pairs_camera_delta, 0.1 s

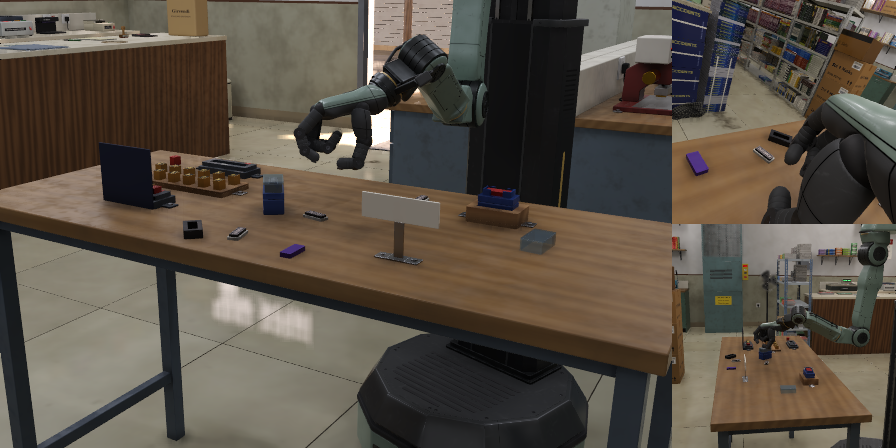R -16 -97 1319, -24 97 -4, -96 -24 -15, 16, tips 22 32 129, 23 81 131, 8 53 89, -13 48 79. Base. Camera 403, 1 -96 -29

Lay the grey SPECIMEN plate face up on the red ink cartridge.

position x=-40 y=+5 z=-7 rotation rx=+4.4 ry=+7.9 rz=-1.9 grip=-1 thumb thumb_x=+0 thumb_y=+0 thumb_z=+0 index index_x=+0 index_y=+0 index_z=+0 middle middle_x=+0 middle_y=+0 middle_z=+0 ring ring_x=+0 ring_y=+0 ring_z=+0 | base forward=+0 left=+0 turn_left=+0.0
